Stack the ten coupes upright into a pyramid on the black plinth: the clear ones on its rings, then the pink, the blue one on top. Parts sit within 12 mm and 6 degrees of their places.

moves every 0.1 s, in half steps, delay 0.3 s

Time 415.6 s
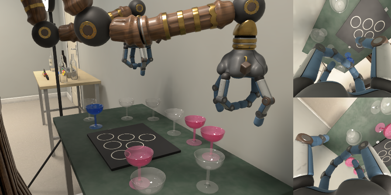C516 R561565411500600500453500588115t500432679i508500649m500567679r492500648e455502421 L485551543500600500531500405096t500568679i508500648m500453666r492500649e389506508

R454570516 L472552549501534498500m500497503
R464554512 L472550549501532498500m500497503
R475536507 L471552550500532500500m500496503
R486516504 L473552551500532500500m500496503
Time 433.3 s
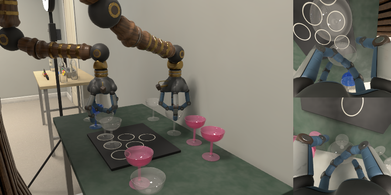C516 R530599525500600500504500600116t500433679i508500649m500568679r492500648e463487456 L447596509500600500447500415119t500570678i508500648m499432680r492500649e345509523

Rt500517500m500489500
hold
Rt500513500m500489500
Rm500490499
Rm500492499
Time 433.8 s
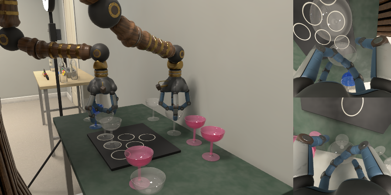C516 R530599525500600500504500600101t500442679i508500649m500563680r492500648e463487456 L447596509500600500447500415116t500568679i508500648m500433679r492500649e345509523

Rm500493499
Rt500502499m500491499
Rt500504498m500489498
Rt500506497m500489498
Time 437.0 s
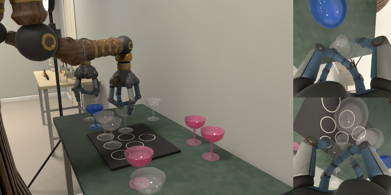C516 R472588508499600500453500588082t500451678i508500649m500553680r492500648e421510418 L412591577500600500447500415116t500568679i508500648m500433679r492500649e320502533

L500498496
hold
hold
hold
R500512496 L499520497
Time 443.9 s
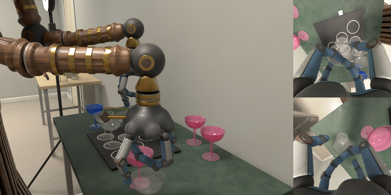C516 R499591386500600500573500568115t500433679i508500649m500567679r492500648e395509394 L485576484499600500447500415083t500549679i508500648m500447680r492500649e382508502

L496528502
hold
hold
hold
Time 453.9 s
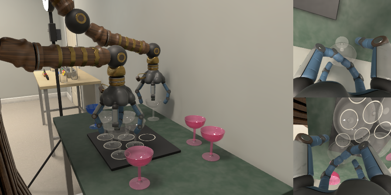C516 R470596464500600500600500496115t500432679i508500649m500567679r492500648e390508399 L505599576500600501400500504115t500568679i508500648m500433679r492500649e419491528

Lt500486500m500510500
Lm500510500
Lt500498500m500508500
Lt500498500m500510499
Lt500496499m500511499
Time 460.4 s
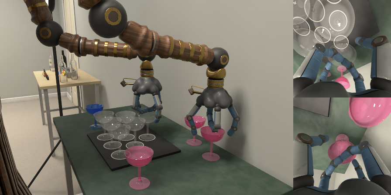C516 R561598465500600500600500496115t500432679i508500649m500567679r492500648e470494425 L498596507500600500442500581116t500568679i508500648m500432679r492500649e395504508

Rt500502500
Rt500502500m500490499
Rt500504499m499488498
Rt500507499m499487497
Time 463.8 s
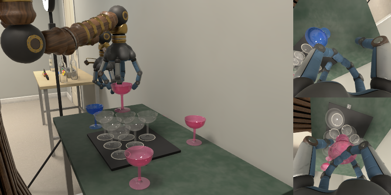C516 R466559499501600500600499496084t500451678i508500649m500554680r492500648e414511411 L441579574500600500442500581116t500568679i508500648m500432679r492500649e352511518

hold
R499498497
hold
hold
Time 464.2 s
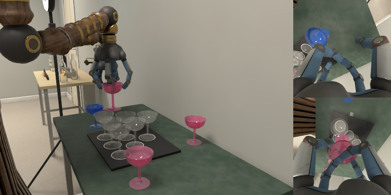C516 R459559501500600500600500496084t500451678i508500649m500554680r492500648e413511411 L441579573500600500442500581116t500568679i508500648m500432679r492500649e352511518

hold
R500500496 L498498496
L498498495
hold
hold
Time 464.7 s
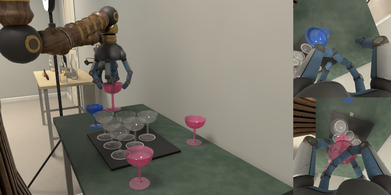C516 R459559501500600500600500496084t500451678i508500649m500554680r492500648e413511411 L441579573500600500442500581116t500568679i508500648m500432679r492500649e352511518

R499498497
hold
R498506496
R497520498
R497530498
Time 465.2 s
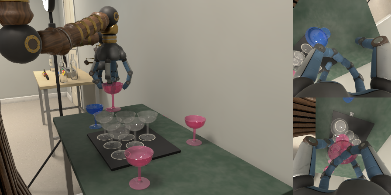C516 R459559501500600500600500496084t500451678i508500649m500554680r492500648e412511410 L441579573500600500442500581116t500568679i508500648m500432679r492500649e352511518

R497530498
R498522499
R499512497
R499506497
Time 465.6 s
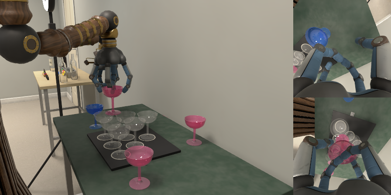C516 R459564501500600500600500496084t500451678i508500649m500554680r492500648e412511410 L441579573500600500442500581116t500568679i508500648m500432679r492500649e352511518

hold
hold
Rt500485500m500511500
Rt500483500m500511501
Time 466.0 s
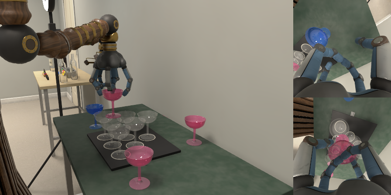C516 R459567501500600500600500496084t500451678i508500649m500554680r492500648e411511410 L441579573500600500442500581116t500568679i508500648m500432679r492500649e352511518

Rt500482500m500513501
Rt500488500m500510499
Rt500497500m500504499
Rt500501501m500501499
Rt500503501m500499500
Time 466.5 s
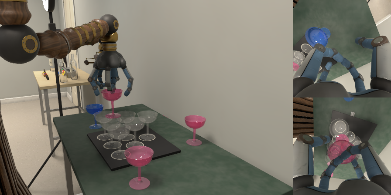C516 R459567501500600500600500496114t500433678i508500649m500566680r492500648e411511409 L441579573500600500442500581116t500568679i508500648m500432679r492500649e352511518

hold
Rt500501500
hold
hold
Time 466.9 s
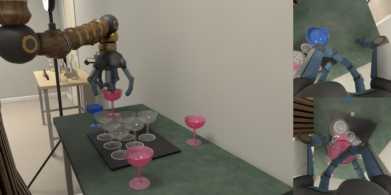C516 R459567501500600500600500496115t500433679i508500649m500568679r492500648e411511409 L441579573500600500442500581116t500568679i508500648m500432679r492500649e352511518

R501480494 L490506478
R504460484 L478516458
R513454461 L467526440
R521462438 L463530428
R529476420 L460530424
R534488407 L463530428
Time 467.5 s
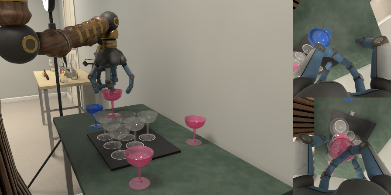C516 R460561499500600500600500496115t500433679i508500649m500568679r492500648e410511408 L438582567500600500442500581116t500568679i508500648m500432679r492500649e344510517

R538496404 L470526439
R538500404 L478518453
R537506406 L487510474
R537512406
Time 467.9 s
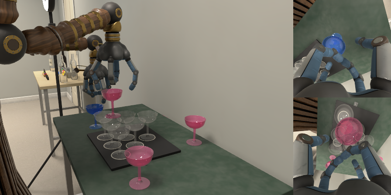C516 R467557481500600501600500496115t500433679i508500649m500568679r492500648e402510401 L430589552500600501442499581116t500568679i508500648m500432679r492500649e331508517

R537518406
R534522407
R533530409
R534536411
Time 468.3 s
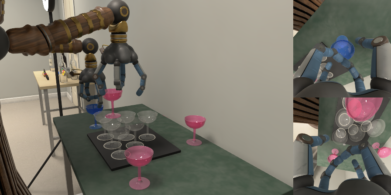C516 R474558464500600501600500496115t500433679i508500649m500568679r492500648e396509398 L428591547500600500442500581116t500568679i508500648m500432679r492500649e329507516

R532544415
R529550420
R527556423
R526562430
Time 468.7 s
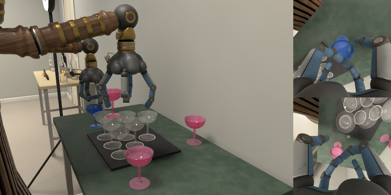C516 R483566441500600500600500496115t500433679i508500649m500568679r492500648e391508394 L428591548500600500442500581116t500568679i508500648m500432679r492500649e329507516

R521566443
R516564456
R509556473
R502544488
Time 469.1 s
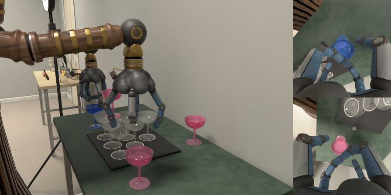C516 R489577427499600500600501496115t500433679i508500649m500568679r492500648e390507394 L428591548500600500442500581116t500568679i508500648m500432679r492500649e329507516

R498524495
hold
hold
hold
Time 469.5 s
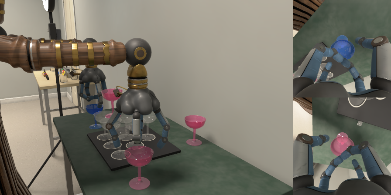C516 R491590421500600500600501496115t500433679i508500649m500568679r492500648e391508394 L428591548500600500442500581116t500568679i508500648m500432679r492500649e329507516

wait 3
R499500502 L500500500
hold
hold
R498498499
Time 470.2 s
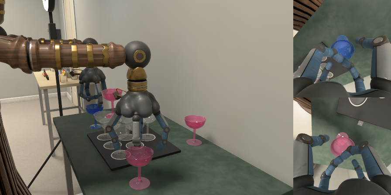C516 R491591420500600500600500496115t500433679i508500649m500568679r492500648e391508394 L428591548500600500442500581116t500568679i508500648m500432679r492500649e329507516

hold
R498510499
R498530499
R498538499
R498530499
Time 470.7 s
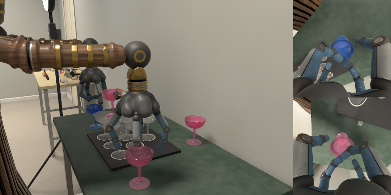C516 R491592421500600500600500496115t500433679i508500649m500568679r492500648e391508394 L428591548500600500442500581116t500568679i508500648m500432679r492500649e329507517

R498516499
R498506499
hold
hold
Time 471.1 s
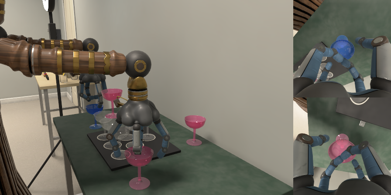C516 R491598421500600500600500496115t500433679i508500649m500568679r492500648e392508395 L428591548500600500442500581116t500568679i508500648m500432679r492500649e329507517

Rt500514500m500488500
Rt500517500m500489500
Rm500489500
Rm500490499
Rt500502500
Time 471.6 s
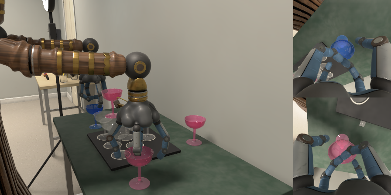C516 R491598421500600500600500496109t500436679i508500649m500565679r492500648e392508395 L428591548500600500442500581116t500568679i508500648m500432679r492500649e329507516

Rt500504499m501489499
Rt500506498m501489498
Rt500508498m501488498
Rt500511497m501487497
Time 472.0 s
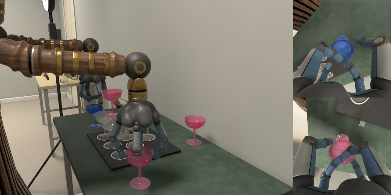C516 R491598421500600500600500496087t500448680i508500649m500554679r492500648e392508395 L428591548500600500442500581116t500568679i508500648m500432679r492500649e329507517

Rt500513496m500486497
Rt500514495m499486497
hold
R498496499
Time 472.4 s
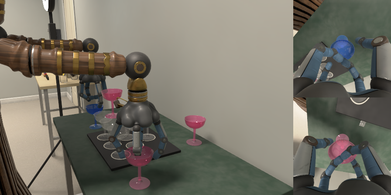C516 R491599421500600500600500496085t500449679i508500649m501553680r492500648e392508395 L428591548500600500442500581116t500568679i508500648m500432679r492500649e329507517

R497478501
R497458505
R492438514
R489426524
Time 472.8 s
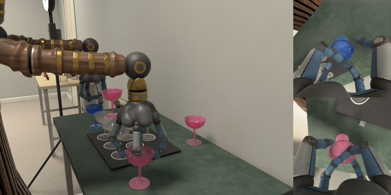C516 R491598421500600500600500496084t500451678i508500649m501555680r492500648e392508395 L428591548500600500442500581116t500568679i508500648m500432679r492500649e329507517

R486418536
R485418547
R479422557
R478426563
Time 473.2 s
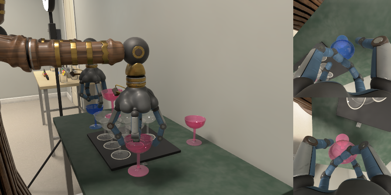C516 R490586424500600500600500496084t500451678i508500649m501555680r492500648e390507394 L428591548500600500442500581116t500568679i508500648m500432679r492500649e329507517

R474434570
R473444577
R471460584
R468474590
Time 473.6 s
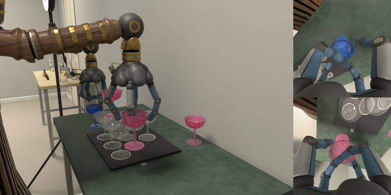C516 R485567437501600500600499496084t500451678i508500649m501555680r492500648e391508395 L428591548500600500442500581116t500568679i508500648m500432679r492500649e329507516

R467486591
R468494590
R469498583
R471498576
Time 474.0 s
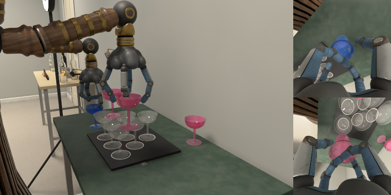C516 R479559456501600499600499496084t500451678i508500649m501555680r492500648e396509398 L428591548500600500442500581116t500568679i508500648m500432679r492500649e329507517

R477498561
R483500543
R490498522
hold
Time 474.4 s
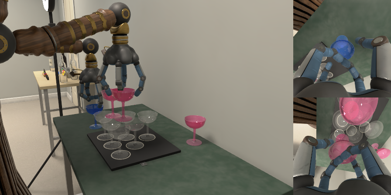C516 R473559474500600499600500496084t500451678i508500649m501555680r492500648e402510402 L428591548500600500442500581116t500568679i508500648m500432679r492500649e329507516

hold
R499500497
R499502497
R499514497503500499500
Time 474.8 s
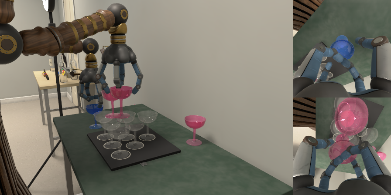C516 R471559479500600499600500496084t500451678i508500649m501555680r492500648e403510403 L428591548500600500442500581116t500568679i508500648m500432679r492500649e329507517

R499526497
R498530496
R499526497 L498498499
R498518499
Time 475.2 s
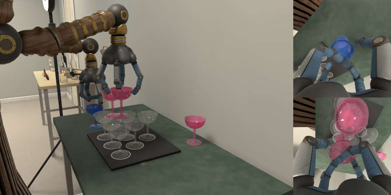C516 R471561479500600501600500496084t500451678i508500649m501555680r492500648e402510402 L428591548500600500442500581116t500568679i508500648m500432679r492500649e329507516

R498510499
hold
R499500497
hold
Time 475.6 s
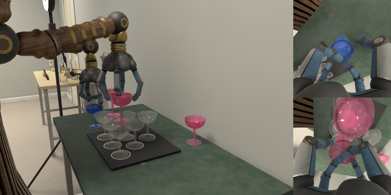C516 R471567479500600501600500496084t500451678i508500649m501555680r492500648e401510401 L428591548500600500442500581116t500568679i508500648m500432679r492500649e329507517

hold
Rt500485500m500511500
Rt500483500
Rt500482500m500513501
Rt500488500m500509500
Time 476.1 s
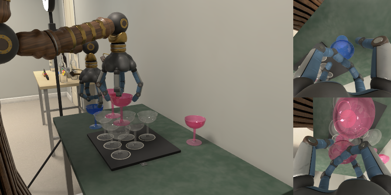C516 R471567479500600501600500496084t500451678i508500649m501555680r492500648e401510401 L428591548500600500442500581116t500568679i508500648m500432679r492500649e329507516

Rt500497501m500503499
Rt500501501
hold
Rt500502500m499500499
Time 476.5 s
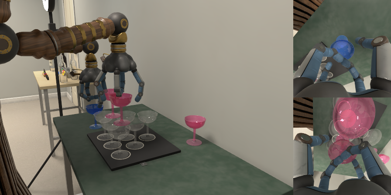C516 R471567478500600501600500496119t500430678i508500649m501568681r492500648e401510401 L428591548500600500442500581116t500568679i508500648m500432679r492500649e329507516

Rt500501500
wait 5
R498500496
hold
hold
hold
R504476500
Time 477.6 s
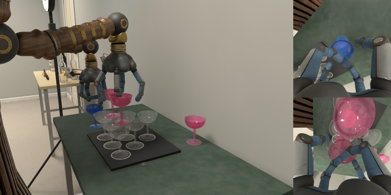C516 R471567478500600501600500496115t500433679i508500649m500567679r492500648e401510401 L428591548500600500442500581116t500568679i508500648m500432679r492500649e329507516

R515456502497500501500
R539452508497502501500
R565460516500504500500
R588474520500508500500
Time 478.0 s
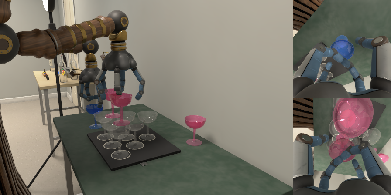C516 R472564478500600501600500496115t500433679i508500649m500567679r492500648e402510402 L428591548500600500442500581116t500568679i508500648m500432679r492500649e329507516

R602488523500508500500
R605496525500508500500
R604500524500508500500
R602508523500510500500
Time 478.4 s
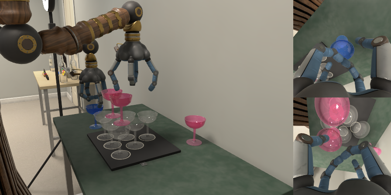C516 R490557483500600500600500492115t500433679i508500649m500567679r492500648e418511412 L428591548500600500442500581116t500568679i508500648m500432679r492500649e329507517

R602514523501510498500
R600524522504508498500
R597534520504508498500
R592544520501508498500
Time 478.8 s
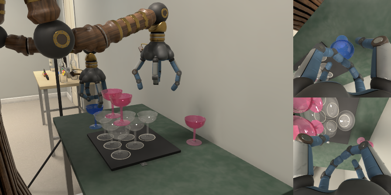C516 R511558488499600499599501485115t500433679i508500649m500567679r492500648e433509419 L428591548500600500442500581116t500568679i508500648m500432679r492500649e329507516

R589554521501508498500
R583564520502508497500
R575570517502508497500
R559572513502508497500
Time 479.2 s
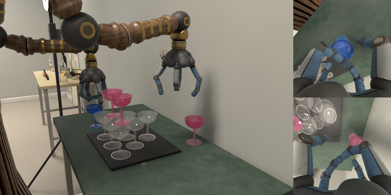C516 R534568494499600499598501479115t500433679i508500649m500568679r492500648e453501430 L428591548500600500442500581116t500568679i508500648m500432679r492500649e329507516

R544570511502508497500
R525562505502506497500
R511548501
R500528500
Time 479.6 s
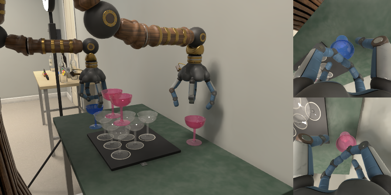C516 R549584497499600499596501472115t500433679i508500649m500568679r492500648e466493437 L428591548500600500442500581116t500568679i508500648m500432679r492500649e329507516

R498508499
hold
hold
R498520499500502500500
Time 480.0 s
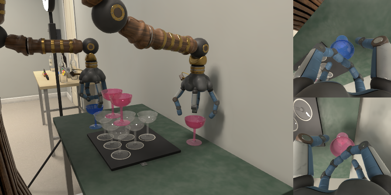C516 R550591498500600500596500471115t500433679i508500649m500568679r492500648e469491439 L428591548500600500442500581116t500568679i508500648m500432679r492500649e329507516

R498538499
R497536498500500500500
R497522498
R497510498
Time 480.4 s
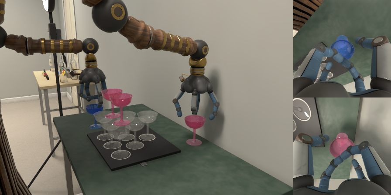C516 R550595498500600500596500470115t500433679i508500649m500568679r492500648e470490441 L428591548500600500442500581116t500568679i508500648m500432679r492500649e329507516

hold
hold
R499498497
Rt500514500m500489500
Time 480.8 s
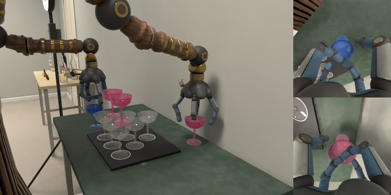C516 R550599498500600500596500471115t500433679i508500649m500568679r492500648e471489442 L428591548500600500442500581116t500568679i508500648m500432679r492500649e329507516

Rt500516500m500490500
Rt500514500m500490500
Rm500490500
Rm500492500
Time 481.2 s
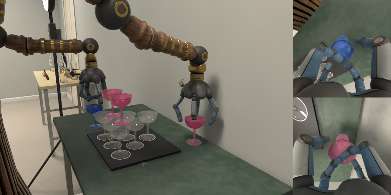C516 R550599498500600500596500471102t500441679i508500649m500562679r492500648e471488442 L428591548500600500442500581116t500568679i508500648m500432679r492500649e329507516

Rm500494500
Rt500502499m501492499
Rt500504499m501489498
Rt500505498m501488498
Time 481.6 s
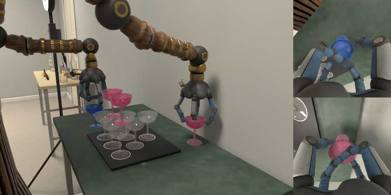C516 R550599498500600500596500471084t500449679i508500649m500553679r492500648e471489442 L428591548500600500442500581116t500568679i508500648m500432679r492500649e329507516

Rt500508497m500488497
Rt500510497m499488497
Rt500512496
hold
R497494498
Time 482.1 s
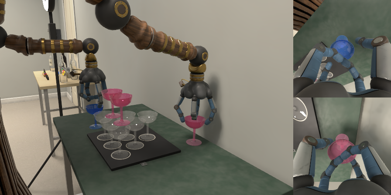C516 R550599498500600500596500471082t500448679i508500649m501550679r492500648e471489442 L428591548500600500442500581116t500568679i508500648m500432679r492500649e329507516

R497476498
R492456498500502500500
R480436498500510500500
R466424499500520500500
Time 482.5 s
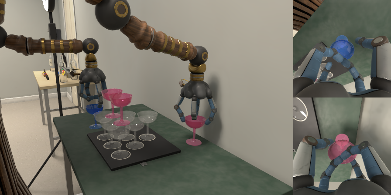C516 R550598498500600500596500471082t500450678i508500649m500551680r492500648e470490441 L428591548500600500442500581116t500568679i508500648m500432679r492500649e329507516

R452416500500526500500
R442416501500528500500
R433420501499530502500
R423428502499530502500
